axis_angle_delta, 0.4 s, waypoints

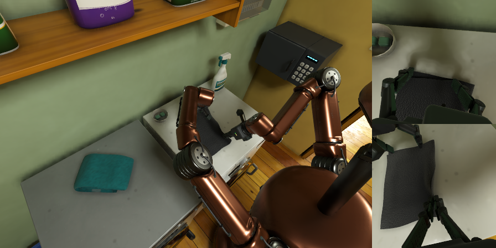R 563 -83 39, 43 -5 -90, -10 -100 1, 4. L 807 -44 19, 39 -13 -91, -26 -96 3, 117. Camera 330 475 842, 42 -43 -80, -65 -76 7

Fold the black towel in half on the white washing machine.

right position: 0.1 0.0 -0.2; rotation: -0.81 0.45 0.36 0.2; gripper: 0.0
left position: 0.0 -0.1 1.3; rotation: -0.72 0.25 -0.64 0.4; gripper: 11.0
